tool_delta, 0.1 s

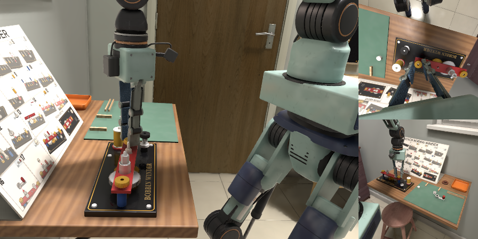R -86 258 583, 0 100 0, 55 0 -84, 24. Base. Camera 1137, 3 35 94, 100 -7 0

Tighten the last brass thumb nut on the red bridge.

R500500500500500554494 B500500500
